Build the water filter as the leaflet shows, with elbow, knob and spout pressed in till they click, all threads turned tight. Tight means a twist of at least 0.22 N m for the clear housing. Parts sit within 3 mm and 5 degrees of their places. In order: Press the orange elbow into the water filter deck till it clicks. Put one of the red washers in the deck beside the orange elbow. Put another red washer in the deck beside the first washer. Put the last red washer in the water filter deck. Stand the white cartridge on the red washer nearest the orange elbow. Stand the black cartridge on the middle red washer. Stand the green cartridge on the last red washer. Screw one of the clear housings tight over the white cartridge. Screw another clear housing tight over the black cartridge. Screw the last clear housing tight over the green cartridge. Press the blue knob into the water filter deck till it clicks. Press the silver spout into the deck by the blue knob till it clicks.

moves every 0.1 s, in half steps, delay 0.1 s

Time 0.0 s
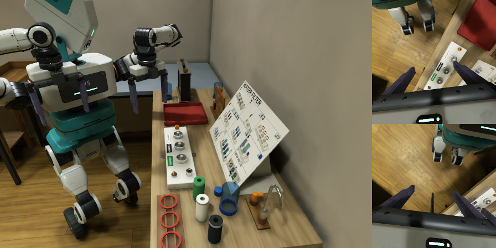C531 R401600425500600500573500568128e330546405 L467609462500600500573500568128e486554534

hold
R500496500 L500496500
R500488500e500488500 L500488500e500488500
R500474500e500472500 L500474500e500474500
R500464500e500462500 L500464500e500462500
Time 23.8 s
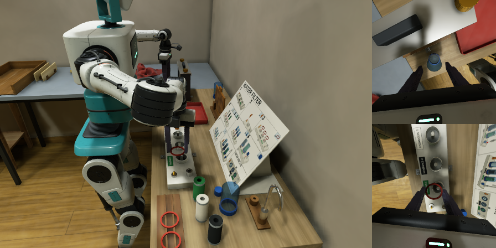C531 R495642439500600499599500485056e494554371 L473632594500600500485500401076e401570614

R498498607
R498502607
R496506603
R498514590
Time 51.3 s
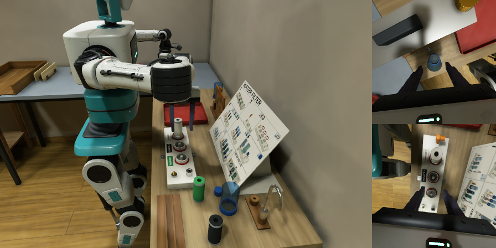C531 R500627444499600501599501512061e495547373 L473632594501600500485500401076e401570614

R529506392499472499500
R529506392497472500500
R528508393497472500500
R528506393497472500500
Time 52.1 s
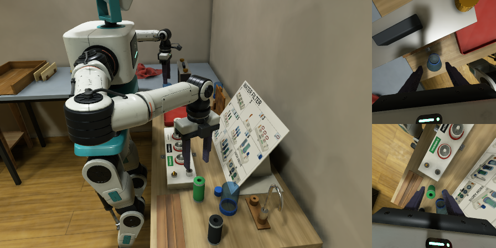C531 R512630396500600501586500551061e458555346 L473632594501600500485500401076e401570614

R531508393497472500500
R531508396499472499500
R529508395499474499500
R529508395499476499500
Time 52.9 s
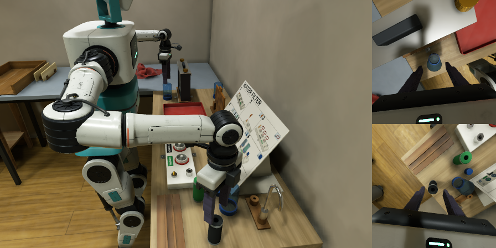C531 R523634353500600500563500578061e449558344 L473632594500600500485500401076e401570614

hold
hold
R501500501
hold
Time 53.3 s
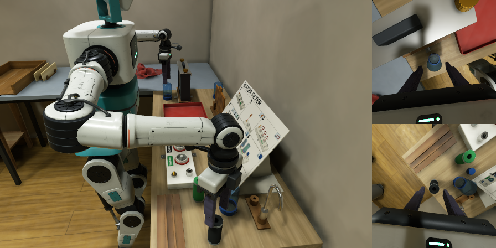C531 R523635353500600500562500578061e449558344 L473632594500600500485500401076e401570614

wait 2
R500526500
R500550500
R499552499
R500542500
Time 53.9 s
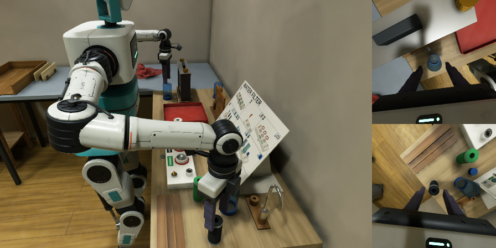C531 R523641353500600500562500578061e451559344 L473632594500600500485500401076e401570614

R500530500
R500520500
hold
R500502500
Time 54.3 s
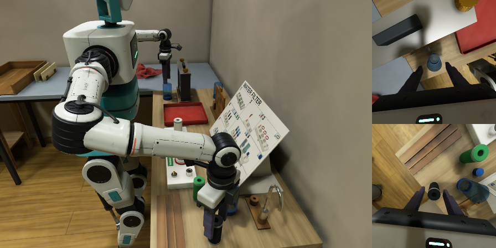C531 R523648353500600500562500578061e452559345 L473632594500600500485500401076e401570614

R500500500500500500470
hold
hold
hold
hold
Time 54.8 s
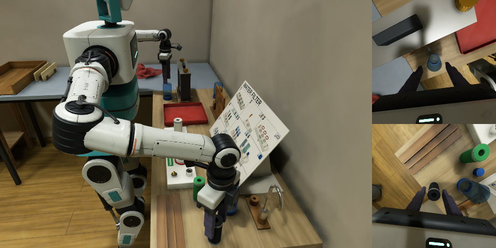C531 R523648353500600500562500578044e452559345 L473632594500600500485500401076e401570614

hold
hold
R500500500500500500493
R500500500500500500504
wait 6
R497476508
R494450520
R489434541
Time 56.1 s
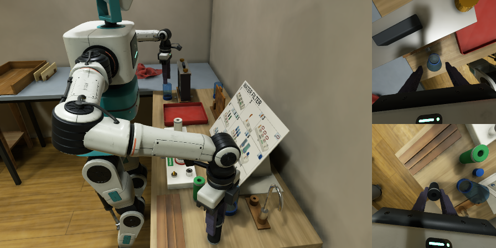C531 R523646354500600500562500578037e451559344 L473632594500600500485500401076e401570614

R483430560501500501500
R480430572
R479434576
R478442582
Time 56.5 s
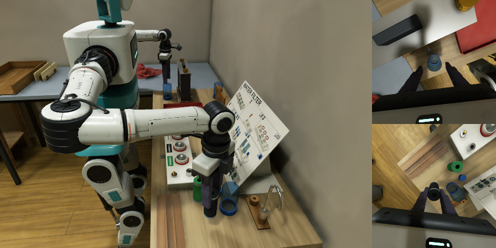C531 R520631366500600500562500578037e448558344 L473632594500600500485500401076e401570614

R477450586
R475466593
R474482597
R474494600
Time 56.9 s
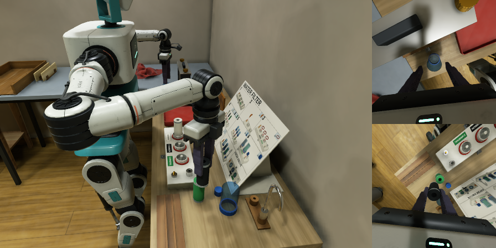C531 R515620385500600499562500578037e452557345 L473632594500600500485500401076e401570614

R474504600e549490517
R472512598e555488520
R474514597e562486527
R474518597e569492531
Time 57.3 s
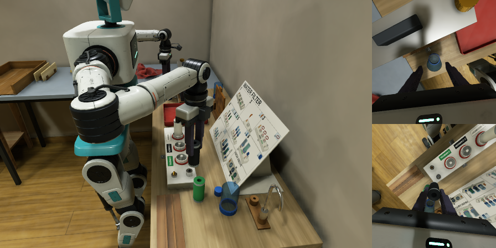C531 R509620407500600499562501578037e463554348 L473632594500600500485500401076e401570614

R475520598e577494543
R474520600
R474518597
R472518598
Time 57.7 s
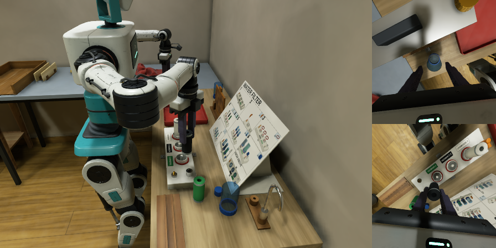C531 R502625432500600499562501578037e485553362 L473632594500600500485500401076e401570614

R474520597
R478520584503502500500
R482520567
R491516537e523502536
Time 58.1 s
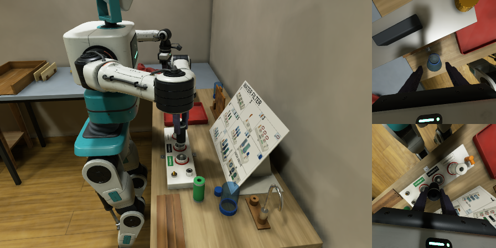C531 R497629452500600500563500578037e500555379 L473632594500600500485500401076e401570614

R498512510
hold
hold
R500500500
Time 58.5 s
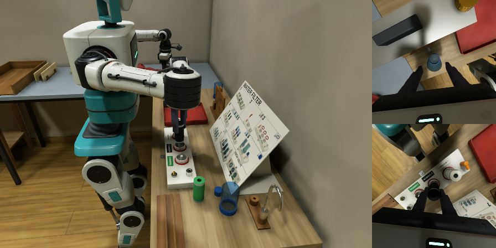C531 R496632455500600501563500578037e501555380 L473632594500600500485500401076e401570614

hold
R500504500
R501516499
R501530499497498500500
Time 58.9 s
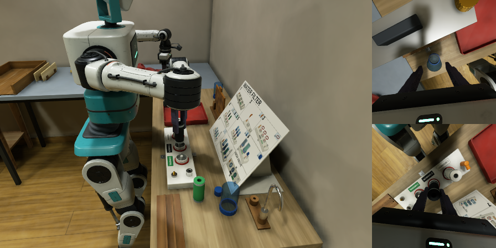C531 R496632455500600501563500578037e501555380 L473632594500600500485500401076e401570614

R500534500
R499528501
R500520500
R500514500500500500519
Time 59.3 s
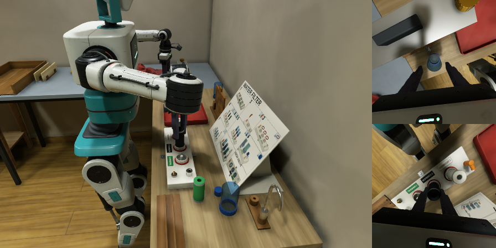C531 R496640455500600499562501578037e501559381 L473632594500600500485500401076e401570614

hold
hold
hold
hold
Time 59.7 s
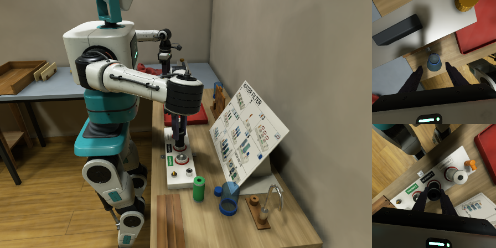C531 R496640455500600499562501579045e502559381 L473632594500600500485500401076e401570614

hold
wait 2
R500476500
R502452496500500500504
R512448486501498499500
